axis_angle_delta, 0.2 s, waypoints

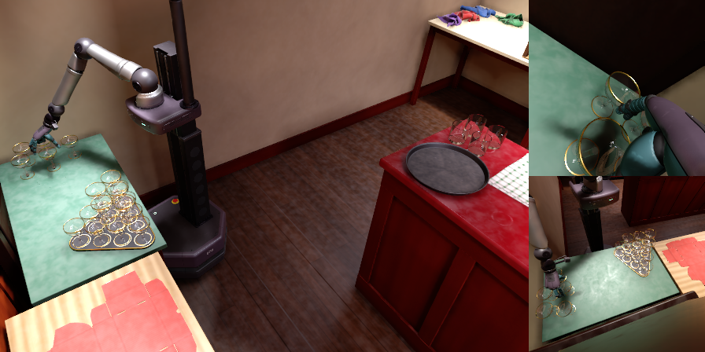R 468 -428 127, -1 0 -100, 94 -34 -1, 96, tips 15 -12 123, 24 106 124, 6 106 125, -10 40 66, -21 39 59. Base. Camera 893 1605 1483, -53 -53 -66, -71 70 0

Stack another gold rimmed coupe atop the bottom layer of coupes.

position: 0.0 0.1 0.0; thumb: 0.0 0.0 0.0; index: 0.0 0.0 0.0; middle: 0.0 0.0 0.0; ring: 0.0 0.0 -0.1; little: 0.0 0.0 0.0
base: 0.0 0.0 0.0
